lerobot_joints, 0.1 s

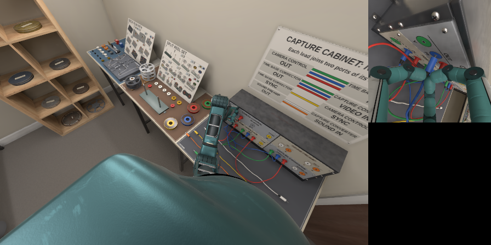R joints -27 27 98 -4 -96 95, 587 139 1002, 58 -49 -66, -2 -81 58, 3, tips 0 -15 138, 9 5 135, -4 2 138. Torso joints 732. Base. Camera 80 48 1614, 40 37 -84, 68 -73 0
{"j1.pos": -27.3, "j2.pos": 26.5, "j3.pos": 97.6, "j4.pos": -4.4, "j5.pos": -95.6, "j6.pos": 94.8, "grip.pos": 2, "thumb_x.pos": 0.0, "thumb_y.pos": -15.2, "thumb_z.pos": 137.5, "index_x.pos": 8.9, "index_y.pos": 5.1, "index_z.pos": 135.1, "middle_x.pos": -4.0, "middle_y.pos": 2.3, "middle_z.pos": 137.7, "t1.pos": 732.1, "forward.pos": 0.0, "left.pos": 0.0, "turn_left.pos": 0.0}

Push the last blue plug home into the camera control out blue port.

{"j1.pos": -27.0, "j2.pos": 23.0, "j3.pos": 101.5, "j4.pos": -3.5, "j5.pos": -91.9, "j6.pos": 91.7, "grip.pos": 9, "thumb_x.pos": 0.0, "thumb_y.pos": -18.2, "thumb_z.pos": 136.5, "index_x.pos": 15.9, "index_y.pos": 9.1, "index_z.pos": 136.1, "middle_x.pos": -15.0, "middle_y.pos": 8.3, "middle_z.pos": 136.7, "t1.pos": 732.1, "forward.pos": 0.0, "left.pos": 0.0, "turn_left.pos": 0.0}
